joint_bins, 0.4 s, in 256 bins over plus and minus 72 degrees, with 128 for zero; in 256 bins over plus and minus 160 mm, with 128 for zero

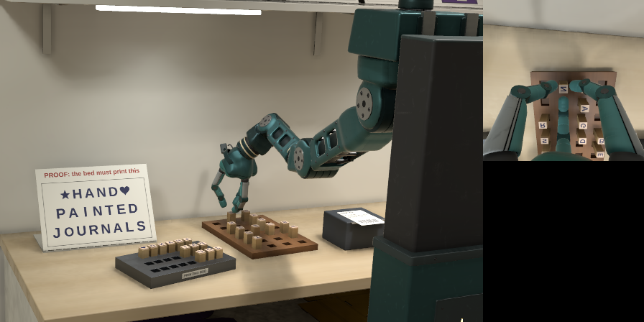R joints 6 54 47 41 -75 104, 724 14 67, 24 2 -97, -42 -90 -12, 25, tips 0 -20 153, 18 10 152, -18 10 153. Torso joints 623. Base. Camera -1148 892 649, 88 -42 -22, -42 -90 5

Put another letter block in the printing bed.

128 127 122 129 133 123 43 128 128 128 128 128 128 128 128 128 128 128 128 128
